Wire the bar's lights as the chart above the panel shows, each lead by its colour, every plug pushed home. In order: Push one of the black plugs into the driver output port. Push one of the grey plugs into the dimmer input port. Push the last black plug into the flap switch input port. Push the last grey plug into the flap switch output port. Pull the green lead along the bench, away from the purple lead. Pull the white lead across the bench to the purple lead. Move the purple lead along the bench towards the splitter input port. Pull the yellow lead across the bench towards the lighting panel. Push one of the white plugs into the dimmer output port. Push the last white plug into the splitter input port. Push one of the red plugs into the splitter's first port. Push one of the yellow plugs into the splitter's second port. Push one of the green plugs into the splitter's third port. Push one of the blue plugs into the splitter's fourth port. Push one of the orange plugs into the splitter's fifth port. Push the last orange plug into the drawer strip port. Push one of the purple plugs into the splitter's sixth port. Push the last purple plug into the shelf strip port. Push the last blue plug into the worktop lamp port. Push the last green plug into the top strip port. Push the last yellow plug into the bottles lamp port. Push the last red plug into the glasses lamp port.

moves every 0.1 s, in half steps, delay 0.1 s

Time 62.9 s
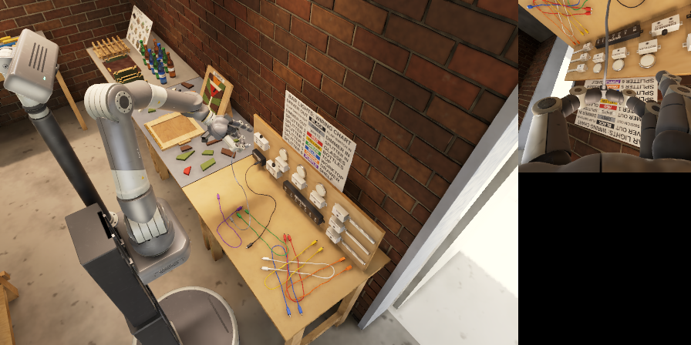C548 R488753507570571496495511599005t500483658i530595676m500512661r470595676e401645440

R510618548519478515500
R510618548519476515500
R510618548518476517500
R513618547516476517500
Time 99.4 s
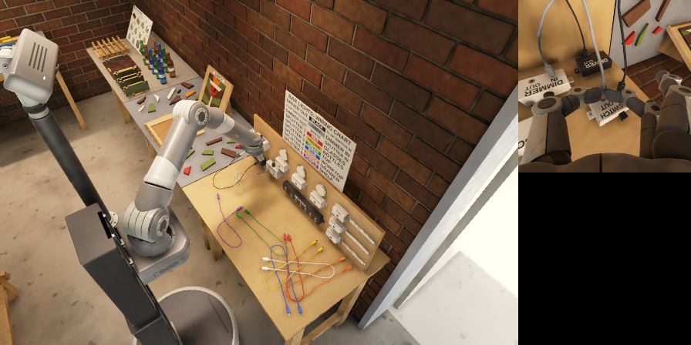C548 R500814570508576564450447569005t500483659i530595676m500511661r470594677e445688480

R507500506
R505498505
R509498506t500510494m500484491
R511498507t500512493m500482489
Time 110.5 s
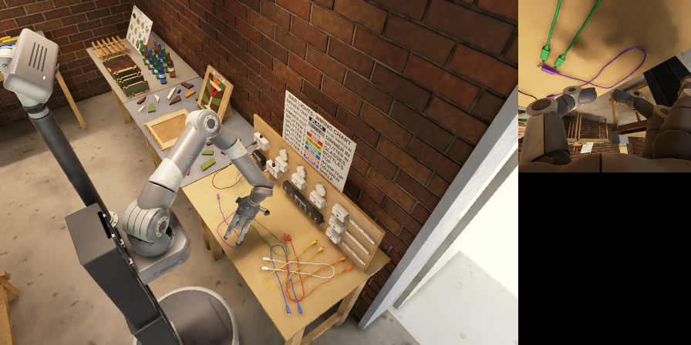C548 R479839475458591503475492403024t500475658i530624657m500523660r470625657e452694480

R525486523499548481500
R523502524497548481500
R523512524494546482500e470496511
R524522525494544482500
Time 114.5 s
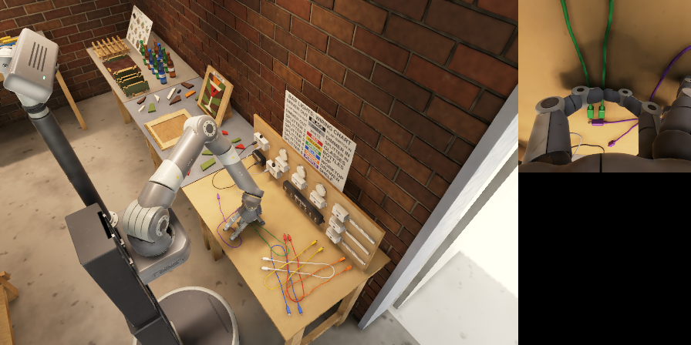C548 R490864486489599513420500440000t500487659i530622659m500506660r470619662e449709487

R500460500i500492506r500492506
R501454498t500514490i500492506m500478485r500492505
R502458501t500511493i500492505m500483489r500492505
R500470500t500509495i500492505m500487492r500492505
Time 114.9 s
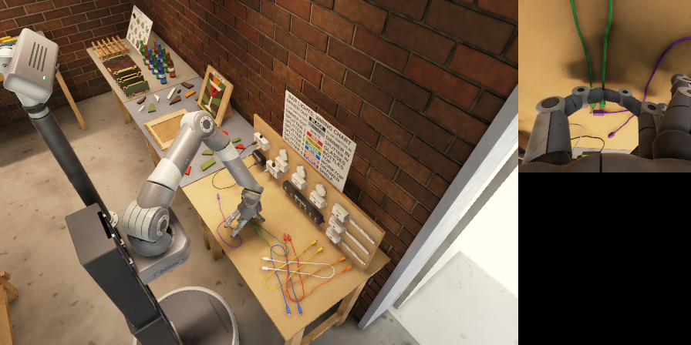C548 R491855486490598514420501439000t500487659i530612667m500506661r470608669e447701485

R500484500t500509494i500492505r500492505
Ri500492505r500492504
Ri500492505m500486491r500496502
Ri500494503r500498501
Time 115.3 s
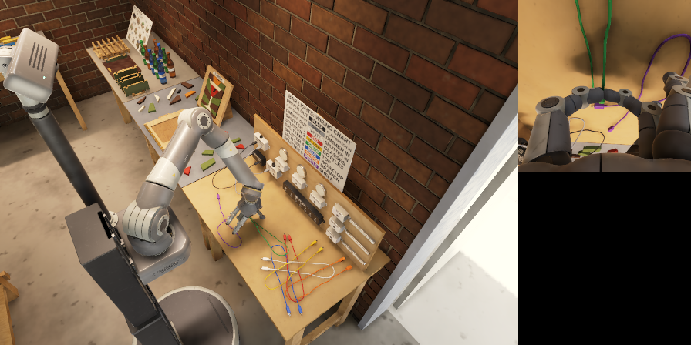C548 R491852486490598514420500439000t500487659i530602673m500506661r470599675e446700485

R500500500r500498501
hold
R500500500499498502500i500498500
R502496494497490505500i500498501
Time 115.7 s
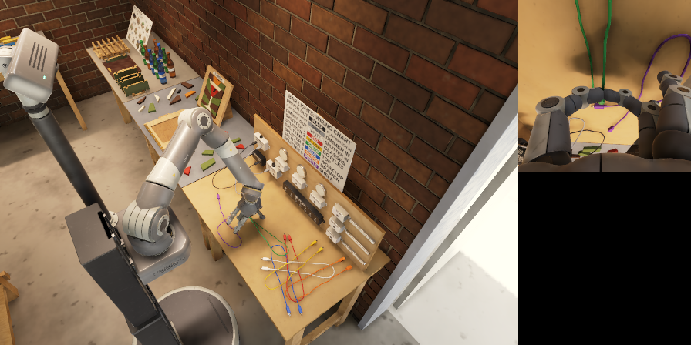C548 R490852486490598514421500439000t500487659i530597676m500506661r470597676e446700485

R504492486494480509500i500498501r500499500
R505488483491472512500
R504486478488468513500t500510493i500499500m500485490r500499500
R506484479486464513500t500512492m500483488
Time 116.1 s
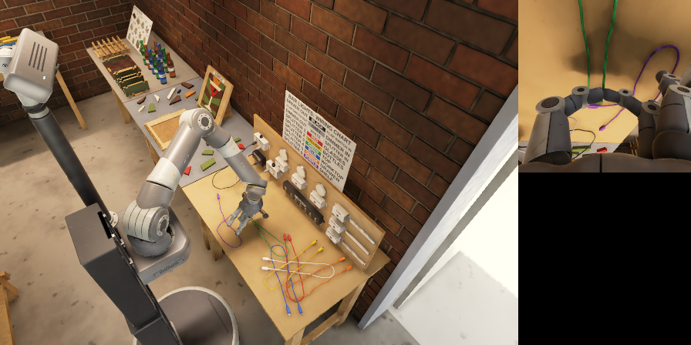C548 R491850483481598506432491427000t500487659i530595676m500506661r470595676e448701485

R504484478484464512500t500513491m500480486
R504486478484464512500t500515490m500478484
R503486480485464511500t500516489m500476482e486526513
R503486480483464508500t500518488m500474480e479526515
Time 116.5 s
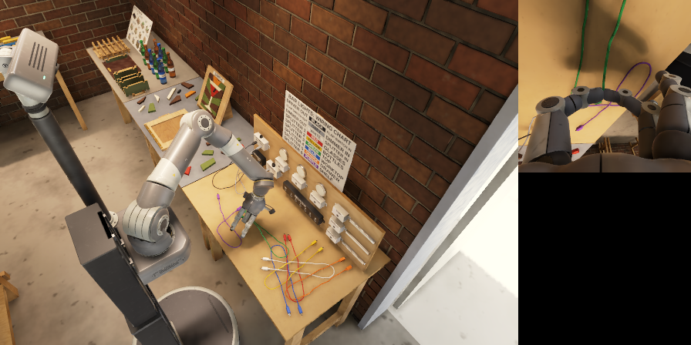C548 R492846478472595489456477413000t500487659i530594676m500506661r470595676e446706487

R499486479481464508500
R501486480481464508500
R501488480480464505500
R501488480483464504500
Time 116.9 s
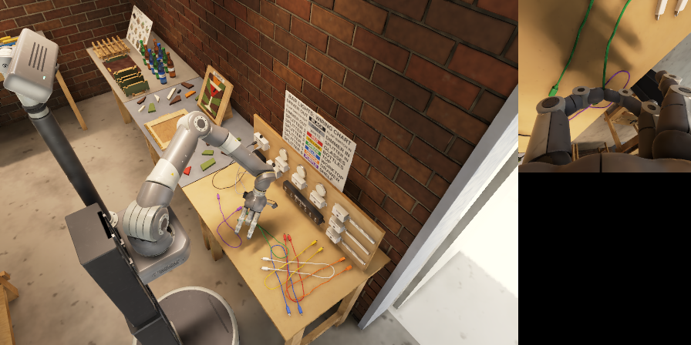C548 R492843472473591468483463409000t500488659i530594676m500506661r470595676e441710490

R499488481485464500500
R495490478492462498500
R495490478501460498500
R495492480505460497500
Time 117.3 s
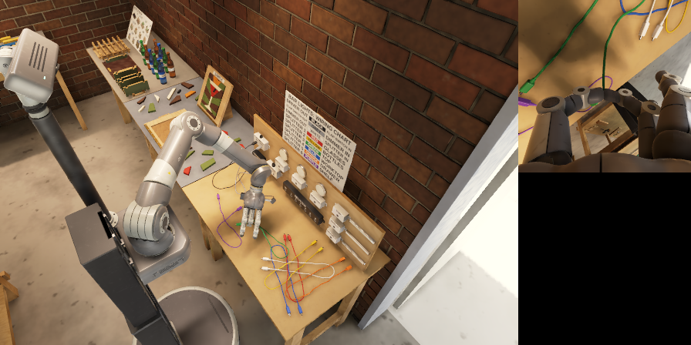C548 R492841468484588455509456411000t500488659i530594676m500506661r470595676e431710492

R495494480507460498500
R493494480507460498500
R493494478507460498500
R493494478509462498500
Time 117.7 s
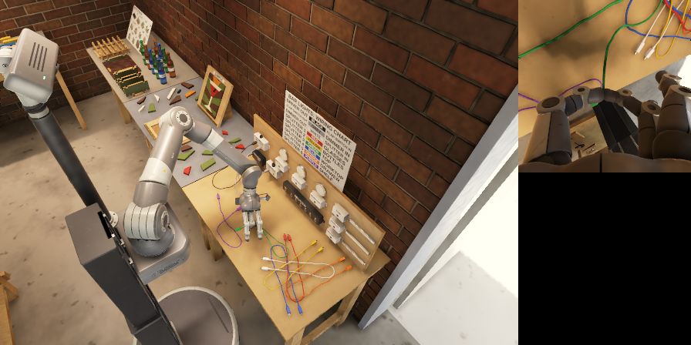C548 R491839463499590457536461415000t500488659i530594676m500506661r470595676e423704492

R495492478508462500500
R495492480508460500500
R495494478508460500500
R495494478508460502500
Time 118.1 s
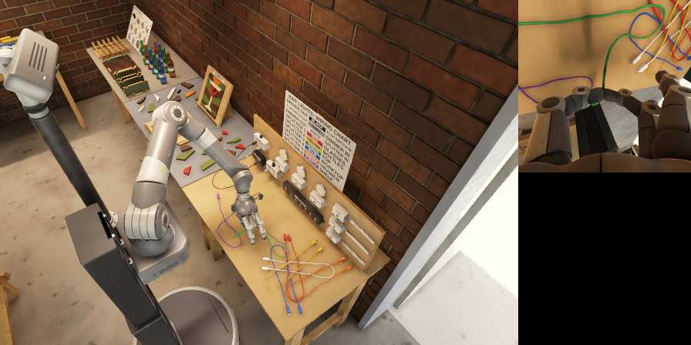C548 R490838459511593465560466427000t500488659i530594676m500506661r470595676e423694489

R496494476508460502500
R496494476508462502500
R498496477507462504500
R502512478508468510500
